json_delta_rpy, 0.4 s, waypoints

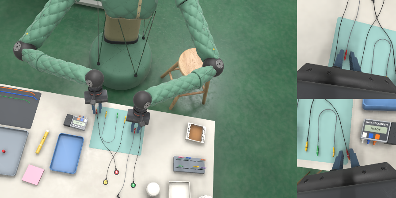R 773 -200 31, 42 4 -91, 9 -100 0, 20. L 882 -8 31, 41 -9 -91, -22 -98 0, 19. Camera 1340 -192 1465, -40 17 -90, 8 99 15

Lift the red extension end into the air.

{"right": {"position": {"x": 2.3, "y": 0.0, "z": -10.7}, "rotation": {"roll": 0.1, "pitch": 0.2, "yaw": 1.1}}, "left": {"position": {"x": 3.7, "y": -2.0, "z": -10.7}, "rotation": {"roll": 0.0, "pitch": 0.0, "yaw": -0.4}}}
